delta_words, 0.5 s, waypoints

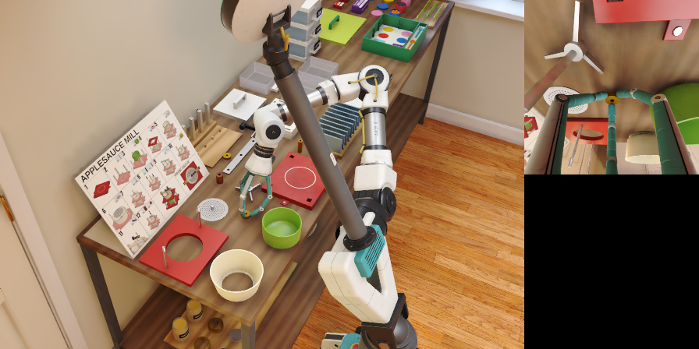R -46 1320 1219, -25 90 -35, 51 -18 -84, 20, tips 0 -16 198, 16 8 199, -14 8 198. Base. Camera 2119, 0 69 73, 100 0 0

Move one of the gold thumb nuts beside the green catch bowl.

R down 2 tipaway 0 close 15t500503499i493496497m505498498 B500500500
